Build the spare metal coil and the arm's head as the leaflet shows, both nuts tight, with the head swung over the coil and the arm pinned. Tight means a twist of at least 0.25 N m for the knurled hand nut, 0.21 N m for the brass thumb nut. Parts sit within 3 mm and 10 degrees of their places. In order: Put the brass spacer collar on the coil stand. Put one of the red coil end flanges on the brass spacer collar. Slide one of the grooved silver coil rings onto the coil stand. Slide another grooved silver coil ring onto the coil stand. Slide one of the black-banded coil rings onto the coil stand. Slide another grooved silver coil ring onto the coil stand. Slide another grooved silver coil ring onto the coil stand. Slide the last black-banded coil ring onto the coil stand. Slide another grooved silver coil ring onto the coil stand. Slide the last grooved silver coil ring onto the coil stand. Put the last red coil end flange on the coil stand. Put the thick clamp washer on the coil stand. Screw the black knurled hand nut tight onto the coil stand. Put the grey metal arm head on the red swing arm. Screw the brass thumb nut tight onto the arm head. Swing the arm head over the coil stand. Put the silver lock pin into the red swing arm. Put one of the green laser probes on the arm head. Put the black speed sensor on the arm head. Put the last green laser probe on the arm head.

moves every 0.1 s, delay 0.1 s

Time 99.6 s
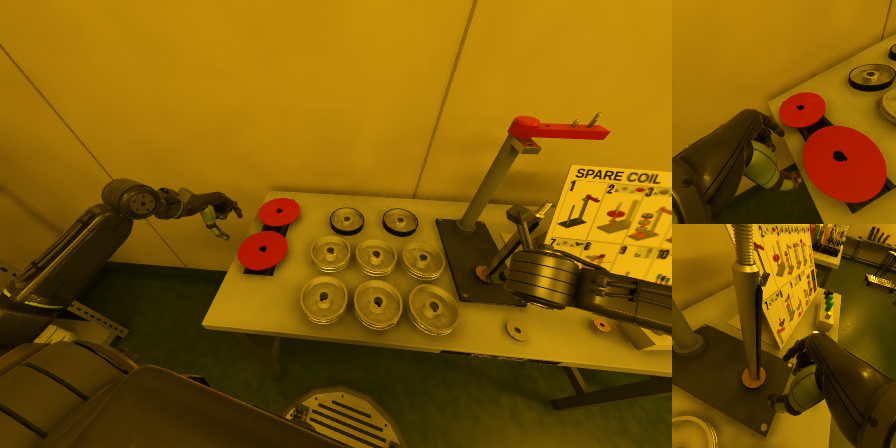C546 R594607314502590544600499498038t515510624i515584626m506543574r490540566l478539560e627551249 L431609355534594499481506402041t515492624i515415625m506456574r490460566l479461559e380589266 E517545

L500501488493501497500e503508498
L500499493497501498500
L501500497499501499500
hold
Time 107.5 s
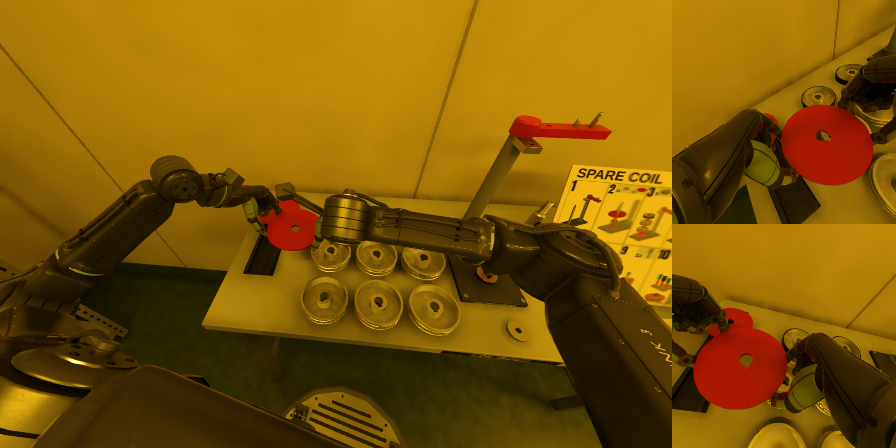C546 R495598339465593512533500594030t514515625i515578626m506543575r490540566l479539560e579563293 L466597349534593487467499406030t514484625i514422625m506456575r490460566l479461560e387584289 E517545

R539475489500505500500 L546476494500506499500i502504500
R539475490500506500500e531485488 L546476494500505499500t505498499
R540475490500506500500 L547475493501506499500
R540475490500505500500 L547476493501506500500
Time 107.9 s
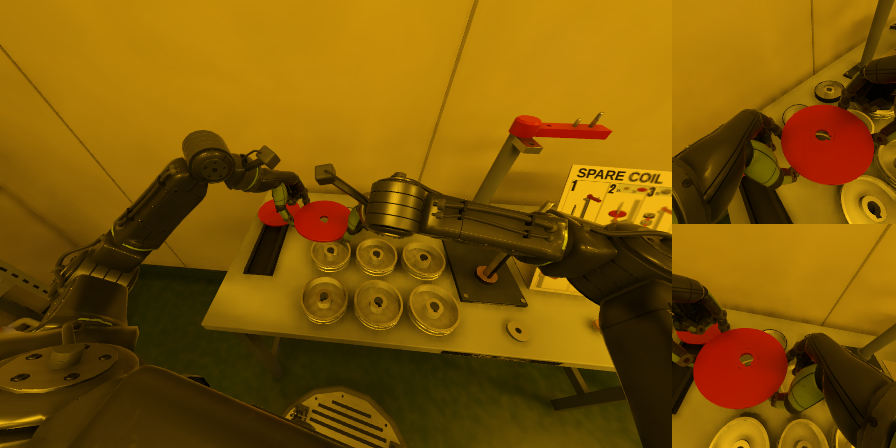C546 R513588335466593515541500591029t517516624i515578626m506543575r490540566l479539560e593558287 L484587347534593485460500409029t517483624i515422625m506456575r490460566l479461560e402586305 E517545

R540476490500505500500i501498499 L547477493500506500500t502499500i501504500
R540476490500505500500t503503500 L547477493500506499500
R540476489500505500500e528488479 L547477493500506499500t501499501
R540477489500505500500 L547477492500506500500
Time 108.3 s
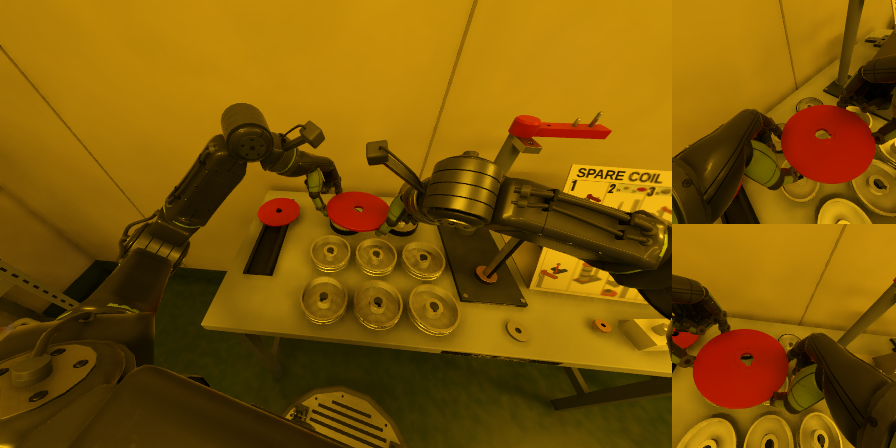C546 R531579331467593518548500588029t517516624i515577625m506543575r490540566l479539560e606554278 L503578345533593482453500412029t517484624i515423625m506456575r490460566l479461560e420584318 E517545

R540478490500505500500t499503500i501497500m500500499r500500499l500500499 L547477492500506500500t500499501
R540478490500505500500t499507500i501493500m500500497r500500498l500500498 L547478493500506500500t500499500
R540477490500505500500t500511499i502489499r500500497l501500497 L547478493501506499500
R540478490500505500500t501510499i502490499m500500497r500500497e521490471 L547479492501506499500t500498500
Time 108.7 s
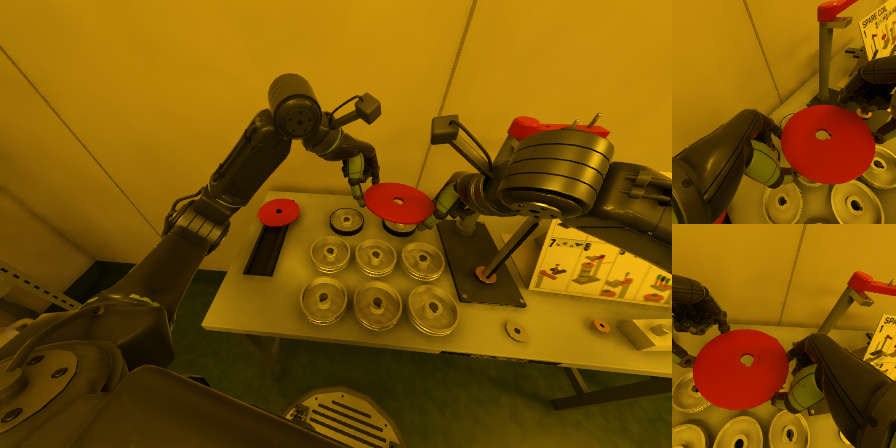C546 R549570327468593521555500584024t515520624i515574625m506544572r490540565l479539558e617551266 L523570343531593479446499416029t516484625i515424625m506456575r490460566l479461560e439577326 E517545

R540479490500505500500t501507499i501493499m500500497r500500497l501501497e521492469 L547480492500506499500
R541479490500505500500t501503500i500497500m500500497r500500497e518493469 L547480493500505500500t500499500i502502500
R541479490500505500500t501501500i500499500m500500497r500500497l500500498 L548480493501506500500t500499500e539475503
R541480490500505500500t501500501i500500501r500501498l500501498 L548480492501506499500e531467502
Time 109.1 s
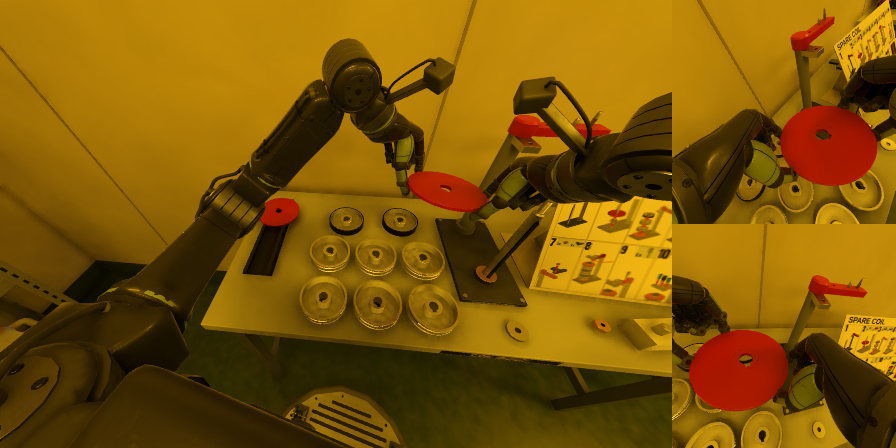C546 R567562323470593523561500579020t514522624i515571625m506544569r490540561l479540555e625547252 L542561341529593477439499421028t516483625i515424626m506456575r490460566l479461560e457567329 E517545

R540481490500505500500t501499500i500501500r499501500l500501500 L547481492500506499500t499499499i501502500e527465500
R540483491500505499500m500500501l500500501 L546483492500506499500
R541484491500505499500t502500500m500500503r500500502l500499502 L547484492500506499500i501501500
R542486490500505500500i501501500r500500502l500499502 L548487492500505499500
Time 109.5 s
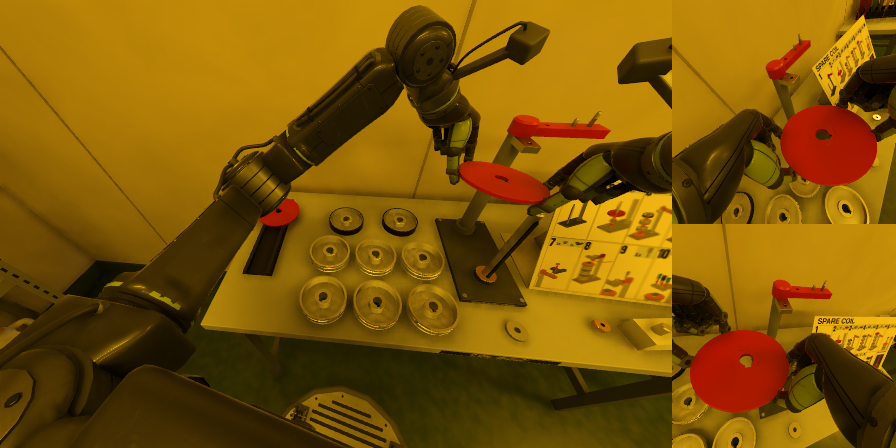C546 R586555319472593525567500574023t513520624i514573625m506543569r490541561l479540556e630547239 L563554339527593474433499426028t515483624i515424626m506456575r490460566l479461560e471554327 E517545

R541491490501505500500m500500503r500500502 L548493492501505499500t500501500e533474487
R538498491501505499500t502500500r500500502l500500502 L545499492501506499500e527473486
R527507493500504499500 L532506494500505498500e520483490
R515514496m500500501 L520514496500503498500t501501501e510494495
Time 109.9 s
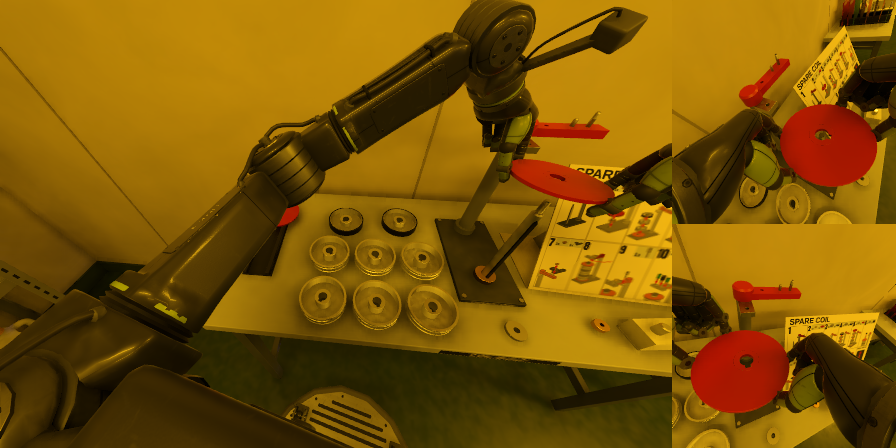C546 R602555316474593527572500569025t513519624i515574625m506543572r490541564l478539558e631549228 L581555337525593473428499431029t514483624i515423626m506456575r490460566l479461560e483544322 E517545

R506515499500501500500r500500501 L510514497e502497499
R501514499500501500500 L503513497t502500501e498499501
R498507499 L501507497t502500500e499499501
Rm500500501e499503500 L500501497e501499500
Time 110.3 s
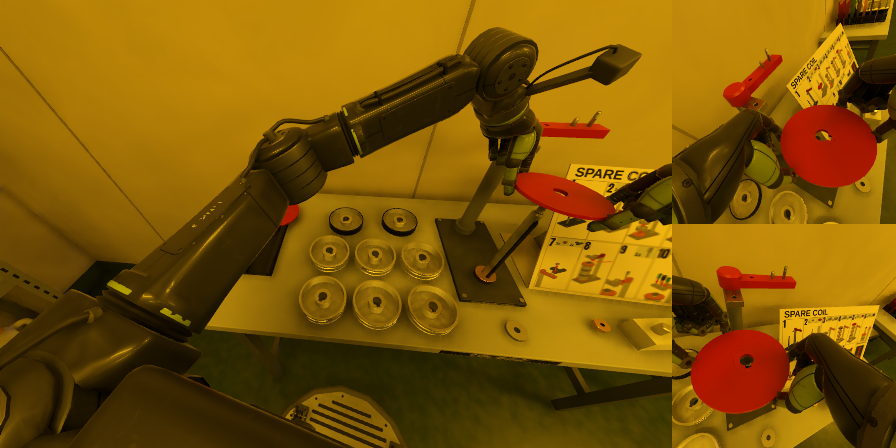C546 R605562315474593527573501568025t513519624i515574625m506543572r490541565l478540558e632551224 L584561337525593473427500431030t514484625i515423626m506456575r490460566l479461560e482544322 E517545

Le502501499
Lt502499500
Li500501500
hold
Lt502499500
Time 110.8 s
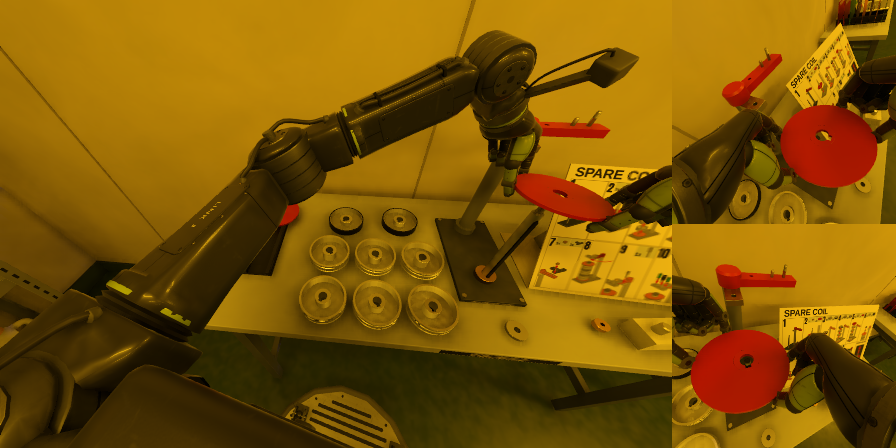C546 R605561315474593527573500568025t513519624i515574625m506543573r490541565l478540558e632552224 L584560337526593473427500431029t515484624i515423625m506456575r490460566l479461560e482544322 E517545

Li500501499
R498499500 L500499498
R497501502502499499500 L501501498502500499500
R497503504503499498500 L502503498503499498500t503499500e498498501
R497504505504499497500 L502504499503499497500i501500500
R497505505504499497500 L501504500504500497500e496498502
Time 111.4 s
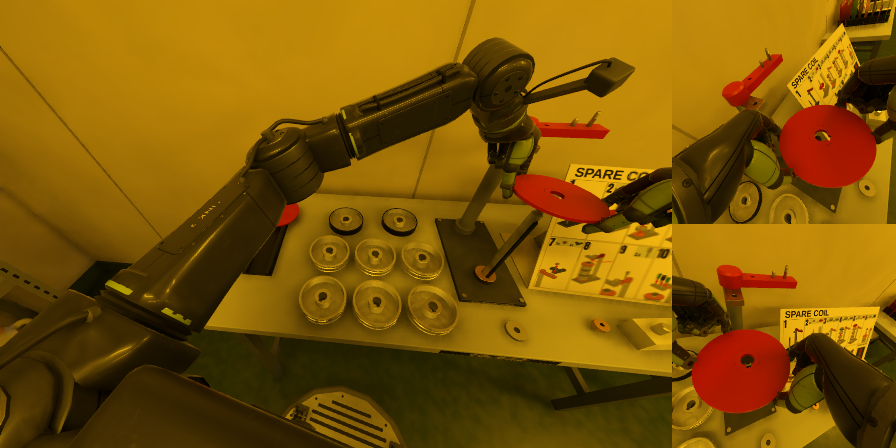C546 R605563317476592531572496569025t512519624i515575625m506543573r490541565l478540558e632553223 L584562338528593476428504431029t514484624i515423625m506456575r490460566l479461560e481544323 E517545

R497507503503499498500 L501506499503500498500i501500501e496498501
R497508502502499499500 L501507498502500498500i501501501e497498501
R497509501 L501509497e498500501
R497508501 L501508497
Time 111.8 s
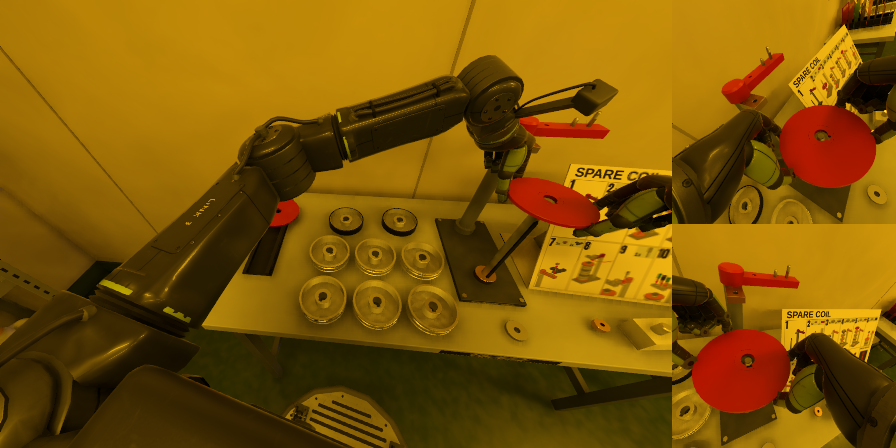C546 R606568318478592533572493569025t512519624i515575625m506543573r490541565l478540558e632554221 L585566339530593480428508431030t514484624i515422626m506456575r490460566l479461560e478543324 E517545

R497504501 L501505497t504498500
R496501500 Li501502500
Lt505498500
hold
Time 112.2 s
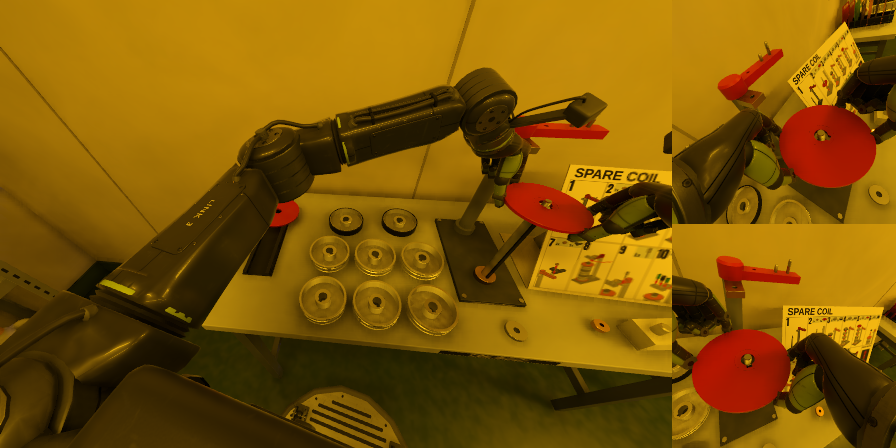C546 R606570318478592533572492569025t512519624i515575625m506543573r490541565l478540558e632554221 L585568339530593480428508431030t515484624i515422626m506456575r490460566l479461560e478544324 E517545

Li501502500
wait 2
R496501500502500499500 L500502496501500499500
R496505500502500498500 L500505496501500498500t505497500i501503500
R496507500 L501507496
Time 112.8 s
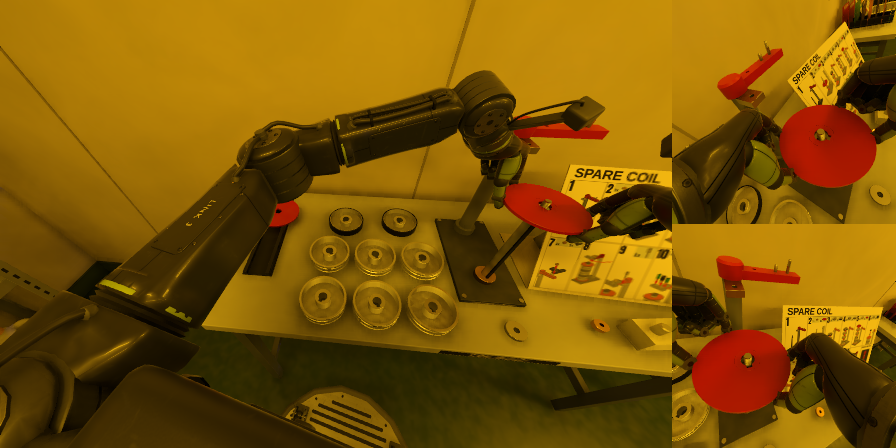C546 R606571318479592534572490569025t512519624i515575625m506543573r490541565l478540558e632555220 L585570339531593481429509431030t515484624i515422626m506456575r490460566l479461560e477545325 E517545

R496507500 L501508497e501502500
R496507500 L501508497
R496507500 L501507496
R496507500 L500508496
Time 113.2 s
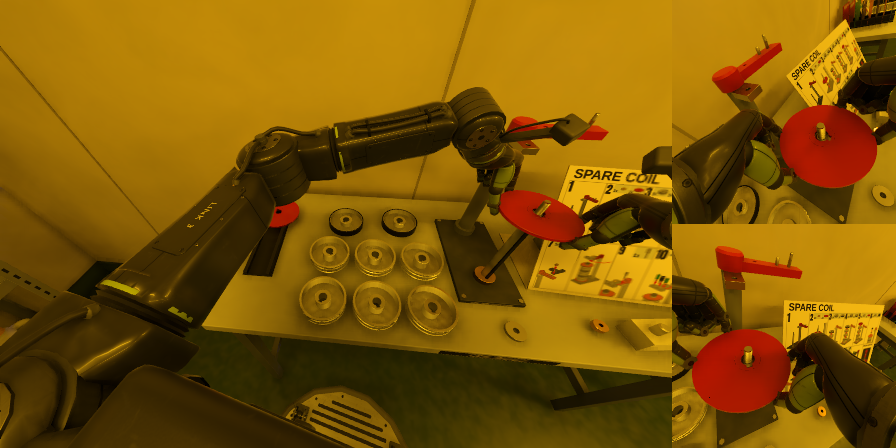C546 R606575318480592534572490569026t512519624i515575625m506543573r490541565l478540558e632556218 L585574339531593481429510431030t515484624i515423626m506456575r490460566l479461560e476547325 E517545

R496507500 L500507496
R496507500 L501507496i500502499
R496507500 L501507497
R496506500 L501507497
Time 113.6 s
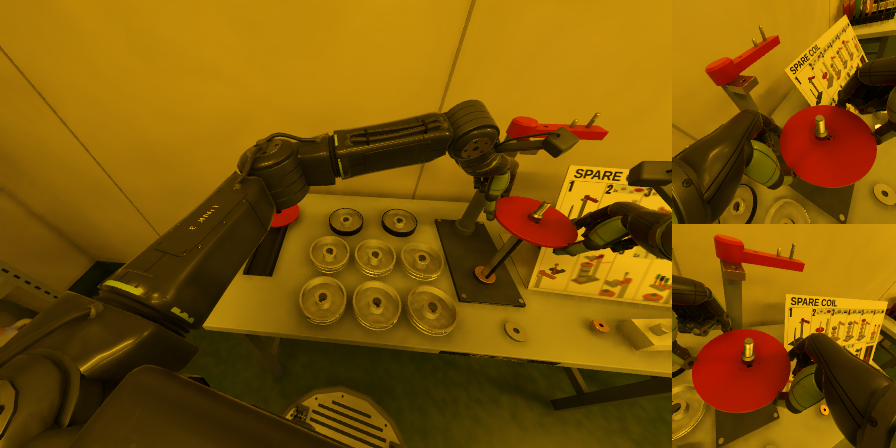C546 R606579318479592534572490569026t512519624i515575625m506543573r490541565l478540558e632556217 L585578339531593481429510431029t515484624i515423625m506456575r490460566l479461560e476549325 E517545

R496507500 L501509497t504496499
R496514500 L500515497
R496522500 L500522497
R496530500 L501530497i501501501
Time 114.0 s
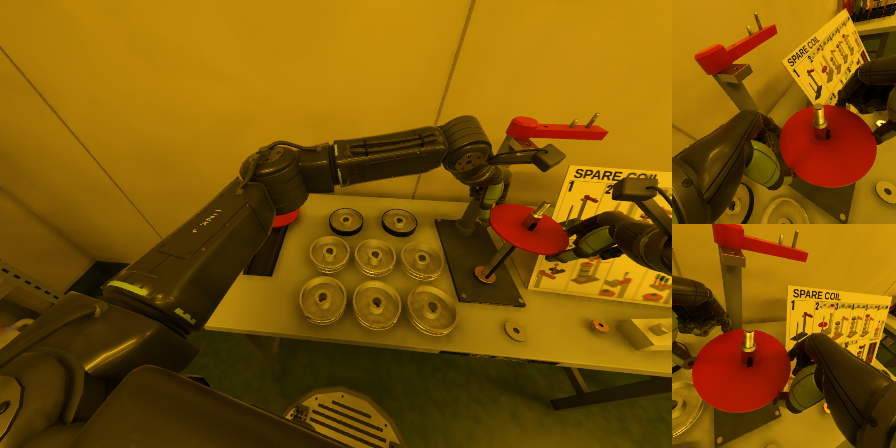C546 R606586318480592534572490569026t512519624i515575625m506543573r490541565l478540558e632558216 L585585339531593480428509431028t515483624i515423625m506456575r490460566l479461560e475554326 E517545

R497535500 L501536497e501518499
R496537500 L501538497t504497501e501517499
R496537500e500509498 L501538497
R496537500 L500538497t503497501i500502500
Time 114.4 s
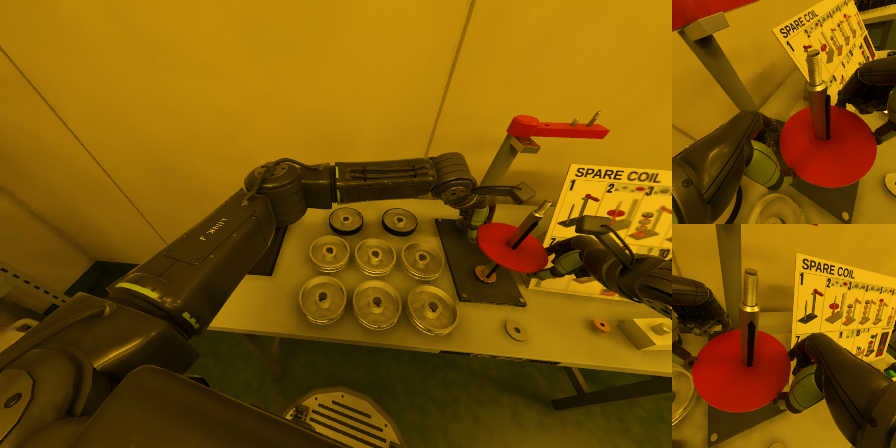C546 R606602318480592534572490569026t513519624i514576625m506543573r490541565l478540558e632561215 L585601338531593480428509431029t515484624i515423626m506456575r490460566l479461560e475561326 E517545

R496535501 L501536497
R496534500 L501535497
R497528500 L501529497
R496520500 L501521497501500499500t504497500
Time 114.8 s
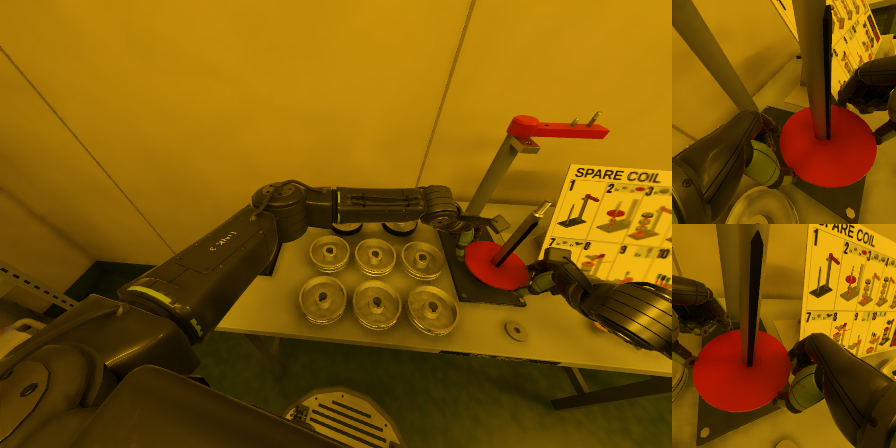C546 R606618318480592534572490569026t513519624i514576625m506543573r490541565l478540558e631565215 L585617338531593480428509431029t515484625i515423626m506456575r490460566l479461560e475570324 E517545

R496513500 L500513497
R496508500 L500508498
R496506501 L501506498i501502499
hold
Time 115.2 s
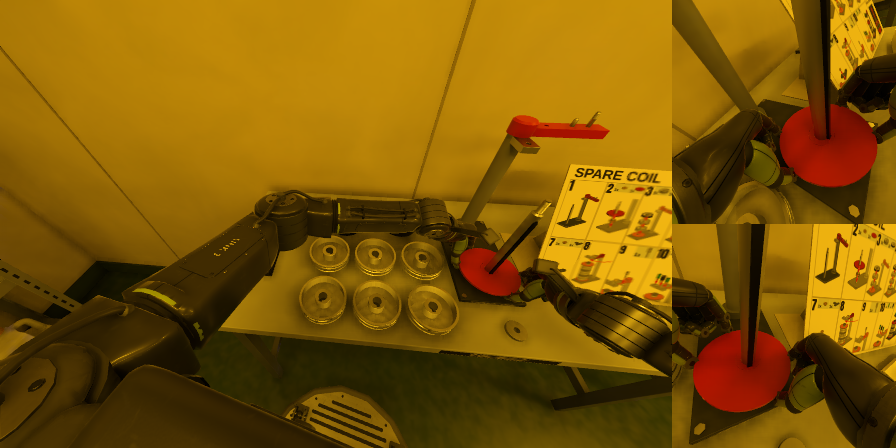C546 R606622318480592535572490569025t513519624i515576625m506543573r490541565l478540558e631566216 L585622338532593481428510431029t515484625i515423626m506456575r490460566l479461560e475572324 E517545

R497504501
R497504501
Lt504498499
L501500498500500500500t504504499i500495500
R498504499 L500500500t503506500i500493501
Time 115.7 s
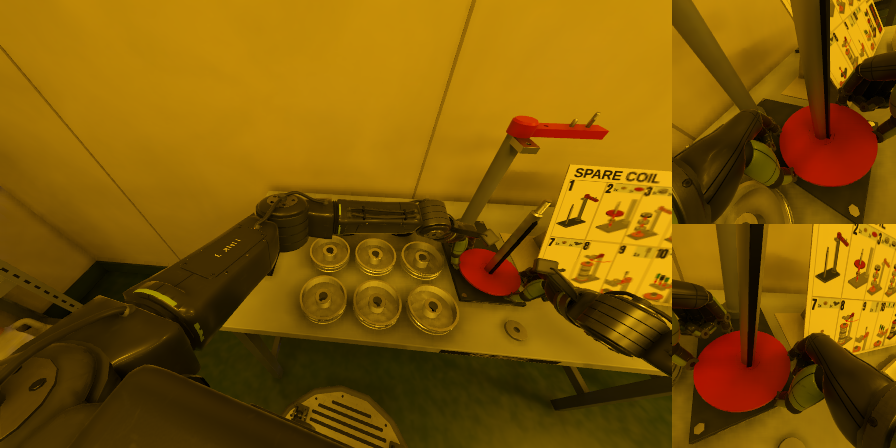C545 R606622318479592534572490569025t513519624i515576625m506543573r490541565l478540558e632567216 L585622339531593481428510431029t515483624i515423625m506456575r490460566l479461560e476573324 E517545

R500504497 L498500501t503508500i500492500
R502504495 L495500504t502507500i500496500
R503503494t499498501i500501501 L494499505i500499500
R504500495 L494497505t499504500
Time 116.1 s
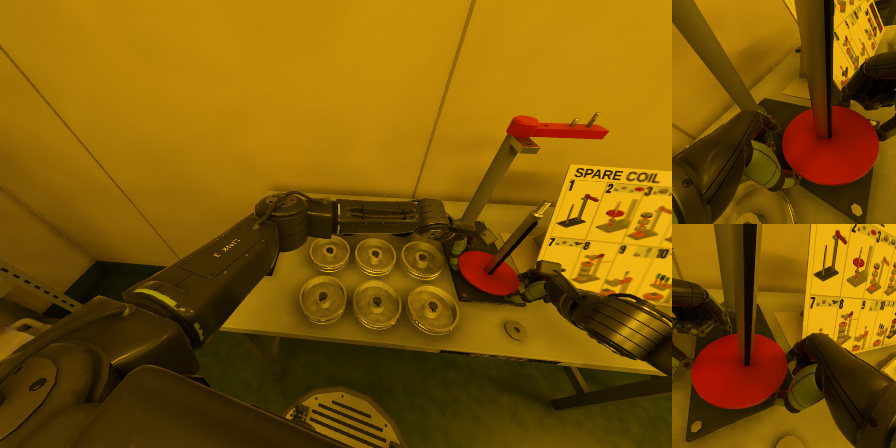C545 R607623317479592534571490569024t519520624i515575625m506543573r490541565l478540558e632566214 L584622340531593481428510431040t519491624i515415625m506456575r490460566l479461560e475573324 E517545

R504496495i500502500 L496494504t498502500i500501500
R502486497t495496500m500500501r500500502l500500501 L498486502t497499500
R500474498i500501500 L498476500
R503461498t499498500 L497466499t498498500e498480505
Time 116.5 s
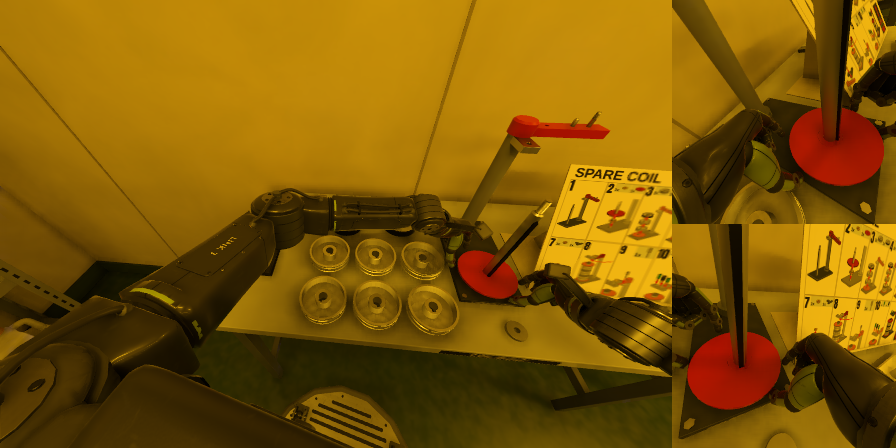C546 R608619315479592534572490569028t515517624i515576625m506543574r490541566l478539559e631563212 L582618341531593481428510431042t516493624i515416625m506456575r490460566l479461560e473570325 E517545

R508455497 L494461499499499500500e497476506
R524461492t501500500 L479467499497498500500
R538472488t501501500 L464478497494497500500
R544479487 L456490498493497500500
